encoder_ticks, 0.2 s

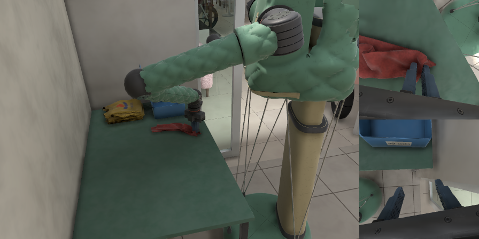R joints -35 33 30 142 38 -91 -21, 398 -511 223, 38 -7 -92, 44 -87 24, 60. L joints 76 8 -127 113 58 -62 -6, 423 -111 25, 0 0 -100, -84 55 0, 11. Torso joints 871. Base. Camera 303 1301 923, 12 -86 -50, -99 -10 -7
1655,2419,2388,3659,2482,1017,1814,60,2910,2142,605,3330,2713,1342,1979,11,871,0,0,2048

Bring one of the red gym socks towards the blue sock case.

1655,2419,2387,3659,2482,1017,1814,60,2909,2142,605,3328,2707,1344,1980,23,871,0,0,2048
